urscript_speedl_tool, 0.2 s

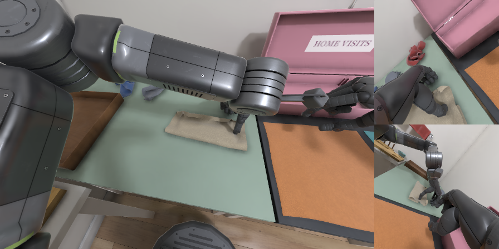R 285 244 185, -45 87 21, -78 -50 38, 25, tips 15 19 124, 15 75 125, 6 43 74, -10 40 66, -22 39 59. L 132 321 261, 0 100 0, -18 0 -98, 69, tips 15 -1 123, 21 -87 125, 4 -83 125, -12 -84 122, -28 -86 110. Base. Head 12 32. Camera 1116, -6 79 61, 100 7 0

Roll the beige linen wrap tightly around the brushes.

speedl(in_tool([0.000, 0.000, 0.000, 0.00, 0.00, 0.00]), a=5) # right
rq_move(189) # right
set_thumb([0.000, 0.000, 0.000]) # right
set_index([0.000, 0.000, 0.000]) # right
set_middle([0.000, 0.000, 0.000]) # right
set_ring([0.000, 0.000, 0.000]) # right
set_little([0.000, 0.000, 0.000]) # right
speedl(in_tool([0.001, -0.015, 0.000, 0.00, 0.00, 0.00]), a=5) # left
rq_move(98) # left
set_thumb([0.000, -0.011, 0.001]) # left
set_index([0.000, 0.000, 0.000]) # left
set_middle([0.000, 0.000, 0.000]) # left
set_ring([0.000, 0.000, 0.000]) # left
set_little([0.000, 0.000, 0.000]) # left
set_base([0.000, 0.000, 0.00])
set_head([0.00, 0.00])
